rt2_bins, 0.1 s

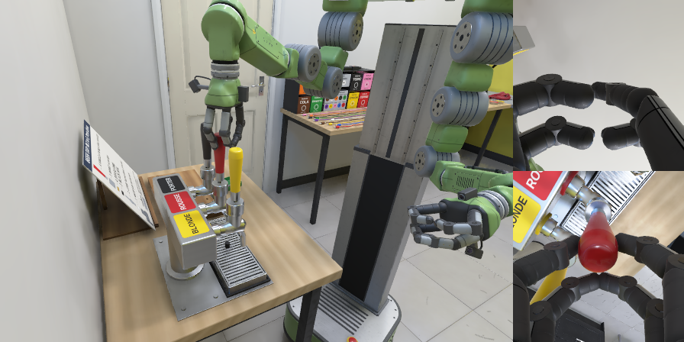R 604 -145 357, 0 0 -100, -92 -39 0, 24, tips 18 -20 146, 18 20 146, -18 5 141, -18 -5 141. L 522 282 293, 92 -36 -16, 40 85 35, 0, tips 0 0 147, 18 -11 108, -18 -11 108, -18 11 108. Base. Camera 1010 352 605, -64 -62 -45, -71 70 4

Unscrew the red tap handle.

0 126 126 128 128 128 170 237 128 128 128 128 128 128 128 128 128 128 128 128 128 128 128 128 128 128 255 128 128 128 128 128 128 128 128 128 128 128 128 128 128 128
